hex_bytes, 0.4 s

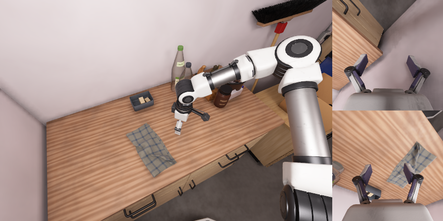R 77 597 371, 2 100 0, -40 1 -92, 80. L -348 596 -118, 0 100 0, -32 0 -95, 96. Camera 744, 1 80 60, 100 -1 0

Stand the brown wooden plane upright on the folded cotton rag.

7E73867167959149AA091800801800800800800000
